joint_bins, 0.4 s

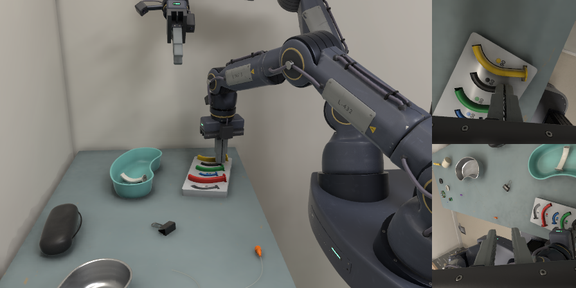R joints 32 21 22 63 12 102 -11, 465 -302 325, -2 65 -76, 3 -76 -65, 22. L joints -62 83 -2 42 -7 68 -12, 352 -353 37, 2 -9 -100, -97 -23 0, 1. Torso joints 459. Camera 478 670 453, -10 -93 -34, -99 11 1

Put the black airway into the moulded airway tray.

127 129 128 127 126 128 129 62 128 127 128 129 128 128 128 29 128
